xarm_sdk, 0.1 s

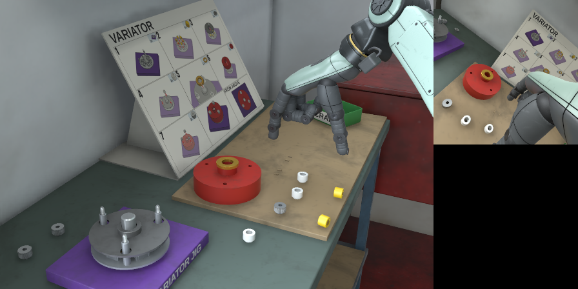R 494 -342 898, 0 0 -100, 100 -2 0, 77, tips 19 -11 148, 20 118 150, 8 52 90, -13 48 80. Camera 238 451 1278, 44 -79 -43, -88 -48 0
arm.set_servo_cartesian([494.3, -341.7, 897.9, -180.0, -0.1, 89.1])
arm.set_gripper_position(568)
arm.move_thumb(19.4, -10.9, 148.0)
arm.move_index(19.7, 118.0, 149.6)
arm.move_middle(7.6, 52.5, 90.0)
arm.move_ring(-13.3, 48.2, 79.6)

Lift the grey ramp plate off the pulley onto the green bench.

arm.set_servo_cartesian([501.5, -323.6, 919.7, -180.0, -0.1, 86.2])
arm.set_gripper_position(465)
arm.move_thumb(19.4, -0.3, 148.5)
arm.move_index(19.7, 105.9, 150.0)
arm.move_middle(7.8, 51.9, 90.7)
arm.move_ring(-13.3, 48.2, 79.8)
